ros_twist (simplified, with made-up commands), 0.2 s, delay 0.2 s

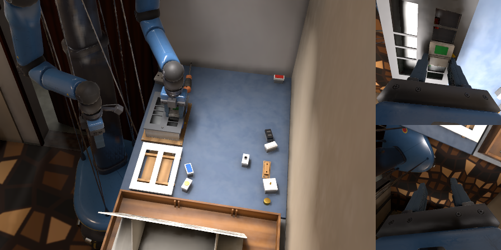R 284 -161 989, 0 0 -100, 97 -25 0, 53. L 266 167 899, 0 0 -100, 70 71 0, 44. Base. Camera 1297 -474 2214, -54 37 -75, 56 83 0

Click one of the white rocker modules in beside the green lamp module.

right_twist: {linear: {x: 0.000, y: 0.000, z: 0.000}, angular: {x: 0.00, y: 0.00, z: 0.00}}
right_gripper: {position: 0.053}
left_twist: {linear: {x: 0.000, y: 0.000, z: 0.000}, angular: {x: 0.00, y: 0.00, z: 0.00}}
left_gripper: {position: 0.059}
cmd_vel: {linear: {x: 0.000, y: 0.000}, angular: {z: 0.00}}
